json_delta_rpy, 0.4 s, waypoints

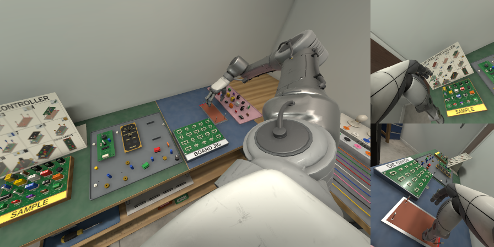R 505 -615 97, 1 1 -100, 25 97 1, 79, tips 11 3 134, 26 99 136, 7 99 136, -11 44 72. L 579 344 418, 0 0 -100, -100 0 0, 104, tips 9 10 133, 25 -112 135, 6 -113 135, -11 -113 131. Base. Head -39 48. Camera 115 -51 638, 51 -42 -75, -63 -77 0

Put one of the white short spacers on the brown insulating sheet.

{"right": {"position": {"x": 0.6, "y": -0.7, "z": 1.5}, "rotation": {"roll": -0.3, "pitch": 0.4, "yaw": 0.0}, "grip": 0.77, "thumb": {"thumb_x": 0.3, "thumb_y": 0.0, "thumb_z": 0.1}, "index": {"index_x": 0.0, "index_y": -0.2, "index_z": 0.0}, "middle": {"middle_x": 0.0, "middle_y": 0.2, "middle_z": 0.0}, "ring": {"ring_x": 0.0, "ring_y": 0.2, "ring_z": 0.0}}, "left": {"position": {"x": 0.4, "y": 0.4, "z": -0.2}, "rotation": {"roll": -0.1, "pitch": 0.0, "yaw": 0.0}}, "head": {"pan": 0.1, "tilt": 0.0}}
